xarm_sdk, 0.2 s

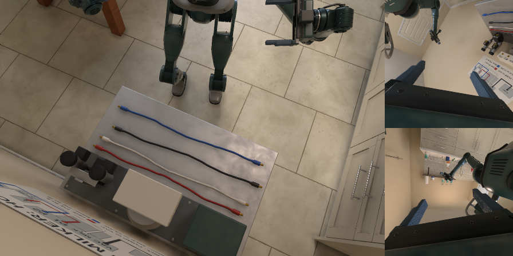R 322 -248 400, 5 100 -7, -92 2 -39, 110. L 370 266 414, 16 -98 -7, 91 18 -37, 110. Base. Camera 971 135 1072, -32 -5 -94, -18 98 0
right.set_servo_cartesian([322.5, -248.5, 400.2, -99.9, 66.4, -11.9])
right.set_gripper_position(850)
left.set_servo_cartesian([369.5, 266.0, 414.2, -100.9, 68.0, 179.2])
left.set_gripper_position(850)
base.move(0.0, 0.0, 0.0)

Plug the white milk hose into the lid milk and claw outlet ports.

right.set_servo_cartesian([323.1, -247.3, 400.2, -100.1, 66.5, -12.1])
left.set_servo_cartesian([370.2, 267.1, 413.6, -100.7, 67.9, 179.4])
base.move(18.5, 16.9, -1.2)
